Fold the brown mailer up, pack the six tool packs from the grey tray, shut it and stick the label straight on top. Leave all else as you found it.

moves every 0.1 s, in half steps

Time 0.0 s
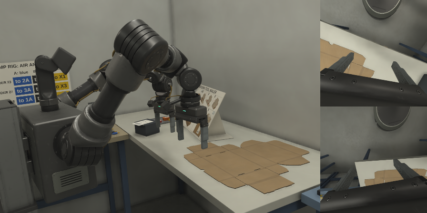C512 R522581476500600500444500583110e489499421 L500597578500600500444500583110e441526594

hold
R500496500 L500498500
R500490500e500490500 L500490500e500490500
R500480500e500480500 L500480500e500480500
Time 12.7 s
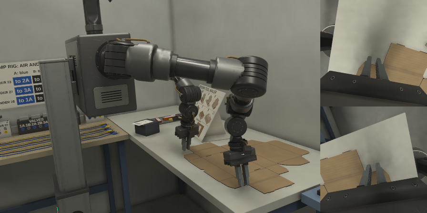C512 R569630491508598481406501465014e563526455 L524630590491598519588499547014e507522617

R500522500 L500522500e494528502
R500514500 L499514498e496516501
Le500504497
hold
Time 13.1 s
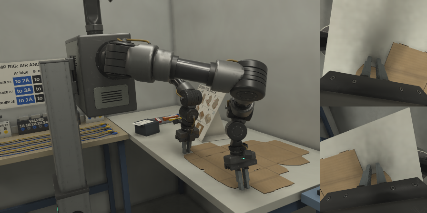C512 R569633491509598481406502465014e563528456 L524633590491598519588499547014e507526616

hold
hold
R498502501 L502502499
R498502507 L503500495
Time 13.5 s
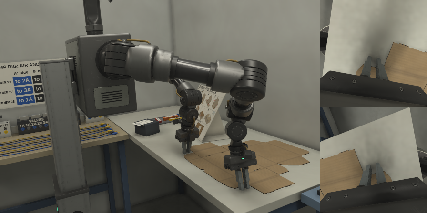C512 R569633491508598481406501465014e563528456 L524633590491598519588499547014e507526616

R496500514 L508500488
R492500519 L509500485
R494500515 L507500486
R495500509 L503500487
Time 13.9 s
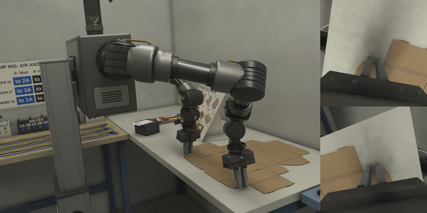C512 R568633493509598481406501465014e563529458 L525633588491598519588499547014e508526614

R490500503 L494500487
R482500500501498502500 L482500481497498500500
R468500495 L464500475497496500500
R455500493501496502500 L449500469497494500500
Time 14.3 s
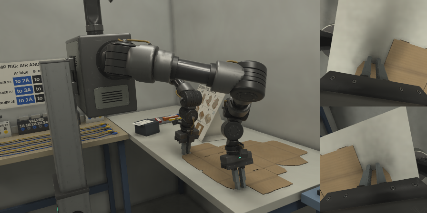C512 R565633492509598480407501464013e563529457 L522633586490598520588499548014e507527614

R444500494503494500500 L435500471
R437500502 L427498477497494500500
R433502516503496503500 L424500493497494500500e491506523
R433500529503496503500 L424500505496494498500
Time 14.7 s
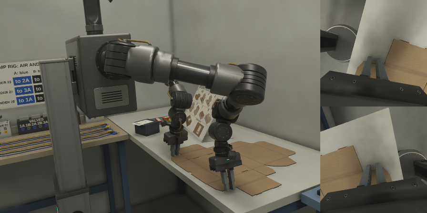C512 R554633490510598480408502461014e562531457 L507633583490597520586499551014e506529617

R443500534 L439500514
R457500530501498502500 L458498511497496500500
R474500522 L478498505
R489500512
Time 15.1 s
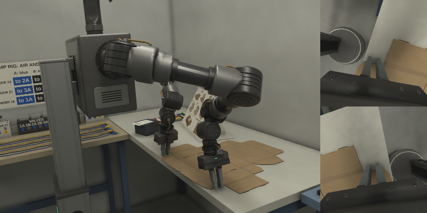C512 R546633495510597480409501459014e562534463 L497633587489598519585499553014e504530622

hold
hold
R498502510 L505500491
R496502511503502503500e502494506 L508500488496500501500
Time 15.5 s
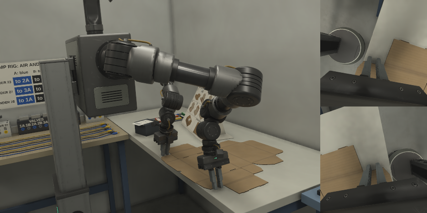C512 R546633495510597480409501459014e562534464 L497633587489597520585499553014e504530622

R496496511497502515500e508476519 L510494490489500512500
R497486513492498528500e510466531 L510484490484502521500
R500478516493486524500e509466524 L511478488484512518500
R498472517500474516500 L511474488485524510500
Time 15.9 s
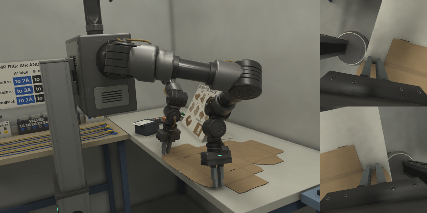C512 R546631495499597474411487456014e564528468 L498631587478596514586513549014e504528624

R491462520503480510500 L510462481490520503500
R484452528505492503500e508456519 L514450470493508498500
R476450546512502495500e508448529 L523448453495498488500
R467458561519506492500e504462530 L530458436496492480500
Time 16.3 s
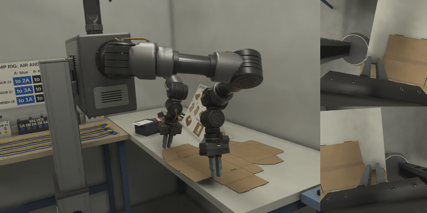C512 R545621499501597475415488449013e565520472 L500621583479597514590513542014e505521623

R458480575526510494500 L537480423491490474500
R458506578529510497500 L541506420486492473500
R464522573528506503500 L541520427482494478500e505516478
R466530566525502508500 L536530434482498484500e500530482
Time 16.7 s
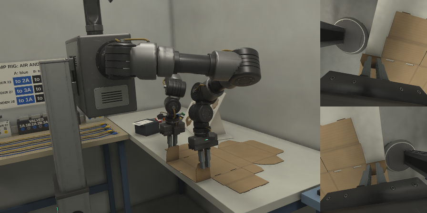C512 R536620514503600493412499453014e565521476 L508620568496600505588501547014e508521616

R469544554515500506500 L528544446488500492500e499540477
R475552542 L519552456
R483548527 L512546474
R495526512 L507526489
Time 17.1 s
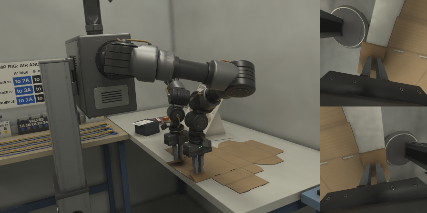C512 R531630523500600500412500453014e563531481 L512630558499600500588501547014e508529610

R500474503 L503474497
R503426500 L501426502
R519408498e513422494 L508408516
R539420494496500498500 L516422536504500502500
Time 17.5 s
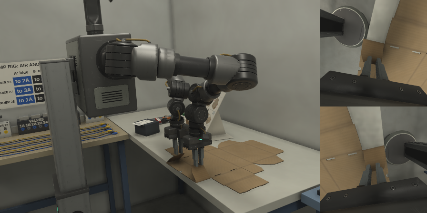C512 R533619524500600500412500453014e565522480 L513619559500600500588500547014e509521613

R572454490493500498500 L533456566507500505500
R601490487490500498500 L546490591508500506500e488470546
R615512489489498496500 L555512602509500505500e487484541
R616520490491498495500 L557520601509502505500e488494533
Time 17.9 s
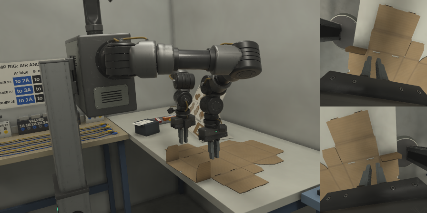C512 R551614521502600494412499453014e566514476 L522614576496600506588501547014e507514621

R613522490491496495500 L556522599509504505500e491498523
R613524490491496495500 L556524599509506505500
R613526493491494495500 L559526597509506505500
R611530494491494495500 L557530595509504505500
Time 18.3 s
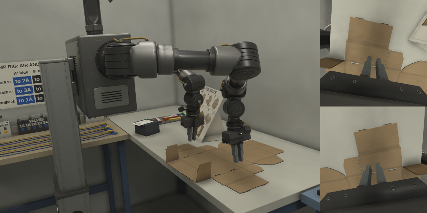C512 R575619520505599487413498450014e565516479 L534620597492599512590502544014e506515624

R610532495491494492500 L556530591508504504500
R600536496492496494500 L551534585508506504500
R569544495493496495500 L535544559507504502500
R534548498 L518548529e498552478
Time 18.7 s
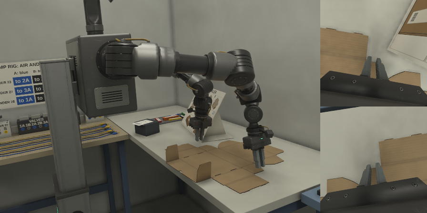C512 R595627519508598482415498448014e563523489 L544627614489598517591503541014e506522620

R512534498 L504534507
hold
hold
L499500498
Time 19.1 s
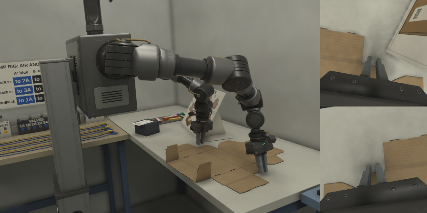C512 R596631518509598482415498447014e562526491 L545631615490598518591502541014e506526619

hold
R501504502 L503504500
R503512503 L504512499
R501514504 L505514496
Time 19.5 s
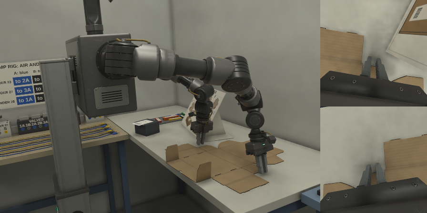C512 R596632519509598482415498447014e561527492 L545632615490598518591502541014e506527618

R498508507 L505508493
R498504510 L505502491
R495504512 L507502489
R493504516 L507502489
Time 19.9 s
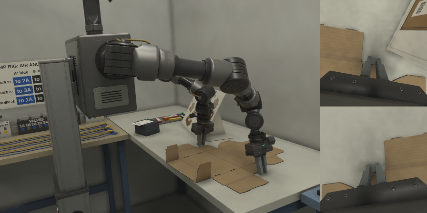C512 R596633519510598481415498447014e561528493 L546633613490598518591502541014e507529615

R490504519 L507502486
R490500519505500493500 L505498488504500492500
R491492515512498480500 L504490492509500480500
R491482515515506477500 L504480489510494474500
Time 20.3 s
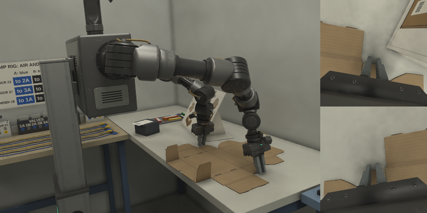C512 R595633521514597482415503448014e562527490 L547633612493597521591498541014e506528617

R492474512516520484500 L504474486503480479500
R489468515512524495500 L506468482500476487500
R485458523507514499500 L509458477
R480452539505502506500 L519450464493498501500
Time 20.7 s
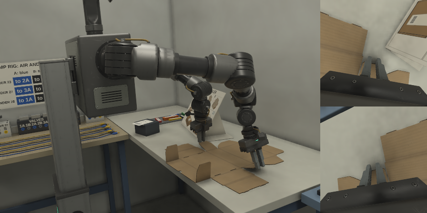C512 R594626522523596486410515459014e564523485 L547626611501596527584485552014e506523620

R473454556503494516500 L529452447485504507500
R466468572505490525500 L537468431476508509500
R460496584511488530500 L543494420469510507500
R465516578514492527500e487510541 L546518426468508503500
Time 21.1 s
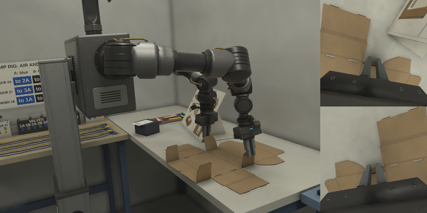C512 R588618532512599489411506455014e563519493 L552618601497599516587494549014e509520613

R467526571518496519500 L544528430473504496500
R467536561517500512500 L535536438482502491500
R470548548 L522550448
R480550535 L515550465497500497500
